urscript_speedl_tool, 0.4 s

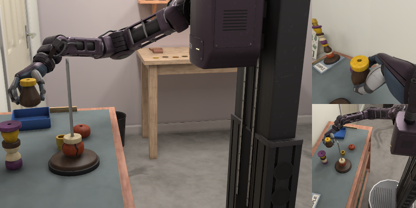R -345 307 1024, 25 71 -66, -93 -1 -36, 50, tips 12 7 105, 20 69 105, 5 70 105, -8 35 47, -18 35 43. Base. Camera 1359, 0 30 95, 100 0 0

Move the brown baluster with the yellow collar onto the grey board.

speedl(in_tool([-0.191, 0.069, 0.109, -0.27, -0.02, 0.27]), a=5)
rq_move(143)
set_thumb([0.000, 0.000, 0.000])
set_index([0.000, 0.000, 0.000])
set_middle([0.000, 0.000, 0.000])
set_ring([0.000, 0.000, 0.000])
set_little([0.000, 0.000, 0.000])
set_base([0.000, 0.000, 0.000])
